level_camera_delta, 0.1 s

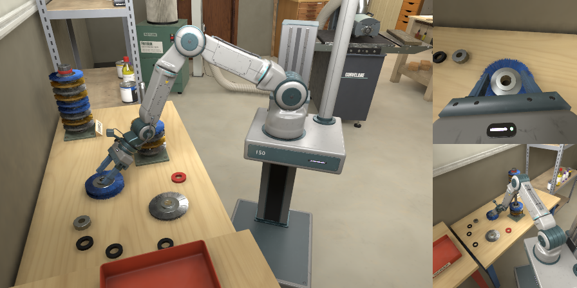R -405 672 876, -65 64 -40, -52 0 85, 70. Base. Camera 730, 1 52 85, 100 -1 0

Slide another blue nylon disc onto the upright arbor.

R500508501500500500500 B500500500
